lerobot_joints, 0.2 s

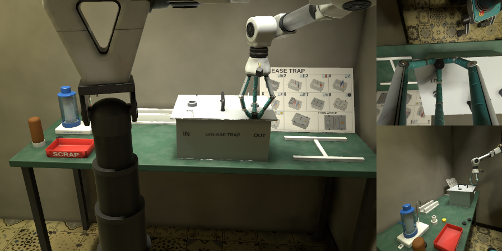R joints 88 116 -112 121 -103 70 147, 202 -494 198, 0 0 -100, 77 64 0, 22, tips 0 -17 199, 15 9 199, -15 9 199. Torso joints 478. Base. Camera -801 -38 610, 90 -19 -39, -22 -98 -1
{"j1.pos": 88.4, "j2.pos": 116.2, "j3.pos": -111.6, "j4.pos": 121.2, "j5.pos": -102.5, "j6.pos": 70.0, "j7.pos": 147.3, "grip.pos": 12, "thumb_x.pos": 0.0, "thumb_y.pos": -16.8, "thumb_z.pos": 198.8, "index_x.pos": 14.9, "index_y.pos": 8.9, "index_z.pos": 198.8, "middle_x.pos": -15.3, "middle_y.pos": 8.7, "middle_z.pos": 199.0, "t1.pos": 478.4, "forward.pos": 0.0, "left.pos": 0.0, "turn_left.pos": 0.0}

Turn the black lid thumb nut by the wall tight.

{"j1.pos": 90.2, "j2.pos": 116.5, "j3.pos": -112.7, "j4.pos": 121.1, "j5.pos": -102.8, "j6.pos": 71.0, "j7.pos": 164.5, "grip.pos": 5, "thumb_x.pos": 0.0, "thumb_y.pos": -15.3, "thumb_z.pos": 198.2, "index_x.pos": 12.9, "index_y.pos": 7.9, "index_z.pos": 198.3, "middle_x.pos": -13.3, "middle_y.pos": 7.2, "middle_z.pos": 198.5, "t1.pos": 478.2, "forward.pos": 0.1, "left.pos": 0.0, "turn_left.pos": 0.0}
